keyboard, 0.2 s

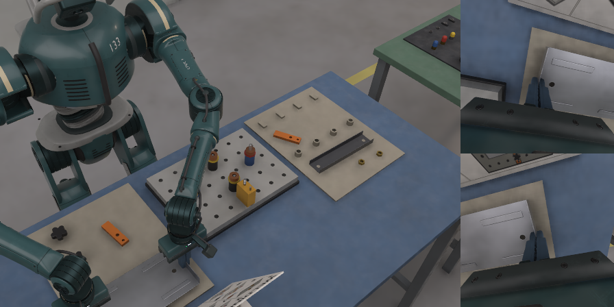R -292 1090 507, 0 100 0, -78 0 -62, 1. L -86 1092 669, -1 100 1, -78 0 -62, 1. Base. Camera 1971, 2 72 69, 100 -3 0

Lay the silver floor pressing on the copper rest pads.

R> a1 r5 x1 L> r5 x1
